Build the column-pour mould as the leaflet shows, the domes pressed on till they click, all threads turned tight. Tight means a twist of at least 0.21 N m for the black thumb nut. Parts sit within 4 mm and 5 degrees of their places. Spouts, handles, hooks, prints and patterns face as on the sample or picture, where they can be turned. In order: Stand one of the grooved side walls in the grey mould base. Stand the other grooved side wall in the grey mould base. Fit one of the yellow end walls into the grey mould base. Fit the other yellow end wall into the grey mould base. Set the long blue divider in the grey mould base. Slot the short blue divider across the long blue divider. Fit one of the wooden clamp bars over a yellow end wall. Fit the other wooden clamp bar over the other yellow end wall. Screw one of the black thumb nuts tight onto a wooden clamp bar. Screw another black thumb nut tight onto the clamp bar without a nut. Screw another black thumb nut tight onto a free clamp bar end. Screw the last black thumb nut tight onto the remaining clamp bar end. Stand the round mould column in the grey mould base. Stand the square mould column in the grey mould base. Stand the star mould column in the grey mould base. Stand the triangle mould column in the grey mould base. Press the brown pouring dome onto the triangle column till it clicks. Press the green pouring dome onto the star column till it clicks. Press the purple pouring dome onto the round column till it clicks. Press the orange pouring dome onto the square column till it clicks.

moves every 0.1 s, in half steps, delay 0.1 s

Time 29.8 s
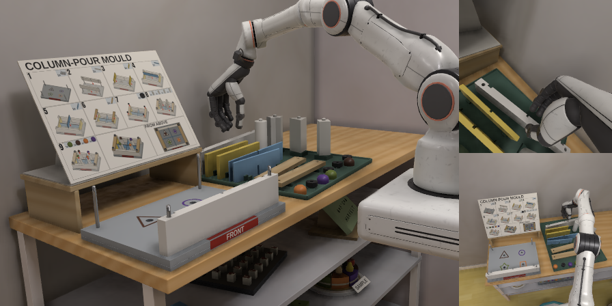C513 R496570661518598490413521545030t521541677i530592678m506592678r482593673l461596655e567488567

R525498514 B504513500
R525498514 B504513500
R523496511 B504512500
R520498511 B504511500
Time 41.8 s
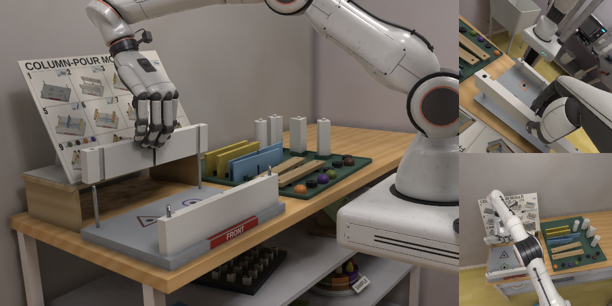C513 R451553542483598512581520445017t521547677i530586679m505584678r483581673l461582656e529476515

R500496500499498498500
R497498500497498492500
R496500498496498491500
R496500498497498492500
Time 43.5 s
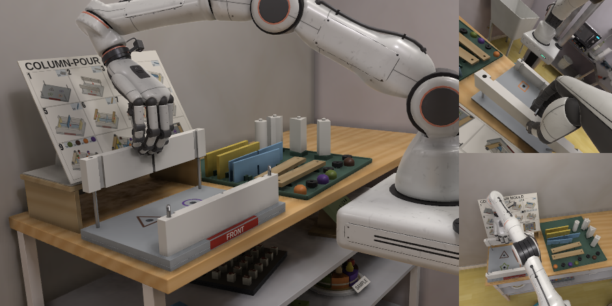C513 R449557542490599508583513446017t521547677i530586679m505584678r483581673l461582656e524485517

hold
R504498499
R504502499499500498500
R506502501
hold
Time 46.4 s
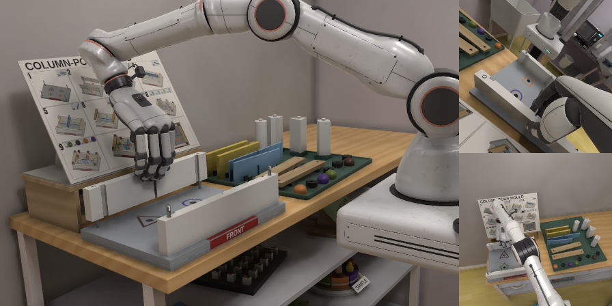C513 R449575542491599508583512446017t521547677i530586679m506584678r482581673l461582656e522489518

R503518500
R503512500
R504504499
R504500499
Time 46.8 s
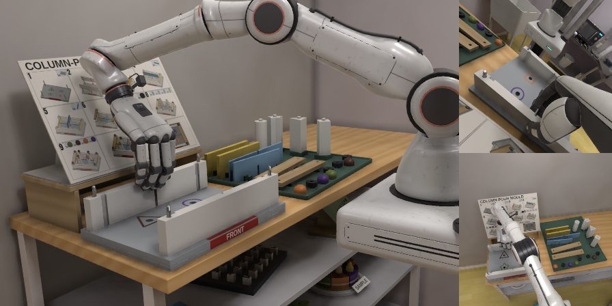C513 R449579542490599507583512446017t521547677i530585679m506584678r482580673l461582656e521490518

R503498500
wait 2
R503500500t499511497i499492497m500498499r500497499
Rt501500500i500499500m500499500r500499500
Rt500499500i500501500m500501500r500501500l500501500
Rt500499500i500502500m500502500r500502500l500502500
Rt499499500i500502500m500503500r500503500l500503500
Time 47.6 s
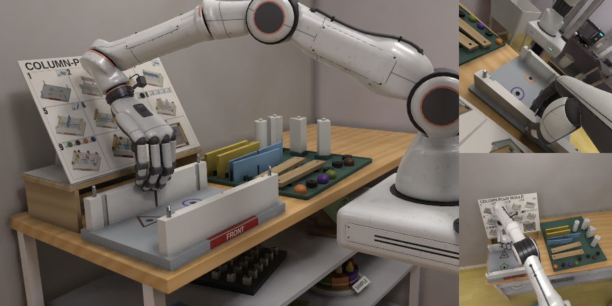C513 R449579542490599507583512446021t521544677i530587679m506585678r482582673l461583655e521490518

R503500500t500498500i500503500m500503500r500503500l500504500
Rt500495500i500506500m500506500r500510500l500510500
Rt500496499i500504499r500510500l500510500
Rt500498499l500508500
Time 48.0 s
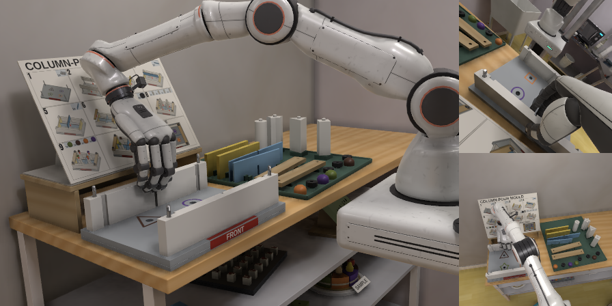C513 R449579542490599507583512446030t521540677i530592678m506591678r482591673l461592656e521490518

hold
R503494500t500501500
R503486500r501500500
R504478502i500499500
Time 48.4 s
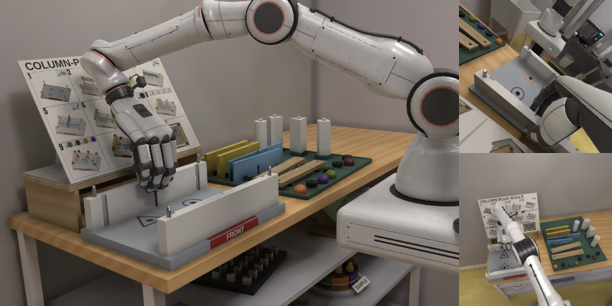C513 R449578542490599507583512446030t521541676i530593678m506592678r482593673l461595656e521490518

R507472503500496500500
R510468507500492500500
R514466512500486500500
R517466517500480500500
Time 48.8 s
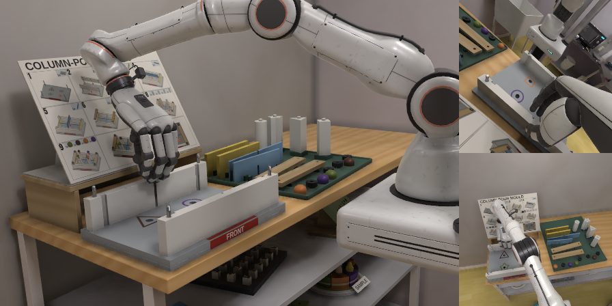C513 R451572543490599506586512451030t521541676i530592678m506592678r483593673l461595656e523487518

R521468522502474499500
R526476526502470499500
R529484531500466500500
R530490532502464499500
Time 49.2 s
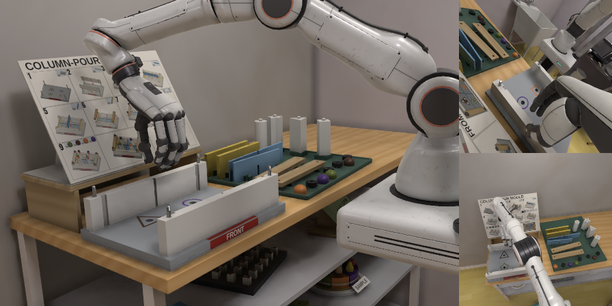C513 R455566548488599504595513472030t521541676i530592678m506592678r483593673l461595656e526481517

R530490535502462499500
R529492534502462499500
R530492535502462499500
R527492535502462499500
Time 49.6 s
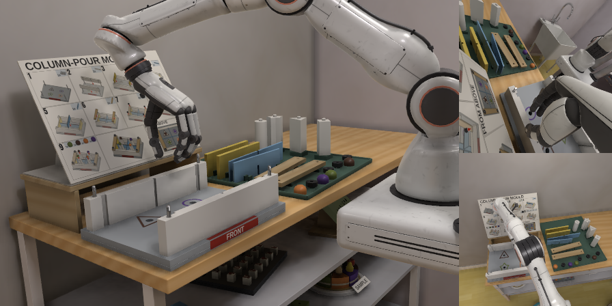C513 R461565556487599500599513500030t521541676i530592678m506592678r483593673l461595656e531475516

R525492536502462499500
R524494537502462499500
R523496540502462499500
R523494540502462499500
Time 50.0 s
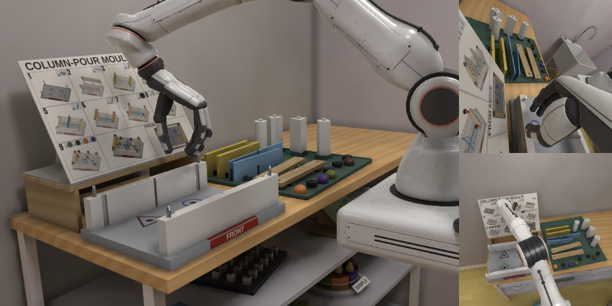C513 R466564564488599497595512529030t521541676i530592678m506592678r483593673l461595656e536469515

R522494538500464500500
R522496538500464500500
R522498538503462500500
R521496539503462500500
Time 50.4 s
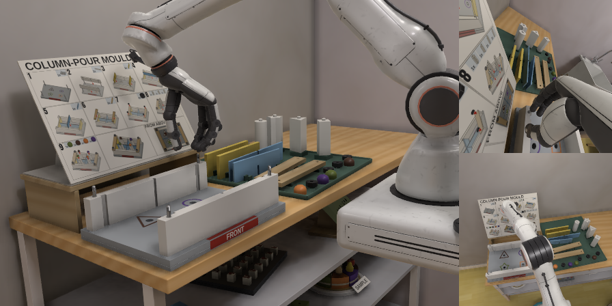C513 R470564572490599493583512554030t521541676i530592678m506592678r483593673l461595656e542464515

R521496539502462499500
R521498539502464499500
R522500541501464502500
R522500541501462502500
